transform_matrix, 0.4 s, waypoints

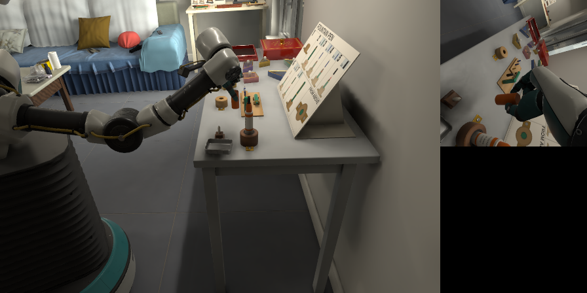R 731 -258 131, 37 -12 -92, 35 94 2, 9, tips 15 30 124, 15 63 125, 6 44 63, -10 43 56, -22 42 51. Base. Camera 330 -1005 506, 34 76 -56, 89 -45 -6
matrix: -0.860 0.350 0.371 0.731 0.328 0.937 -0.123 -0.258 -0.391 0.016 -0.920 0.131; gripper: 0.009; thumb: 0.015 0.030 0.124; index: 0.015 0.063 0.125; middle: 0.006 0.044 0.063; ring: -0.010 0.043 0.056; little: -0.022 0.042 0.051
base: 0.000 0.000 0.000

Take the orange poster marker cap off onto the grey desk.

matrix: -0.877 0.290 0.383 0.731 0.278 0.957 -0.087 -0.222 -0.392 0.030 -0.920 0.057; gripper: 0.000; thumb: 0.017 0.046 0.119; index: 0.018 0.047 0.120; middle: 0.006 0.045 0.063; ring: -0.010 0.043 0.055
base: 0.000 0.000 0.001
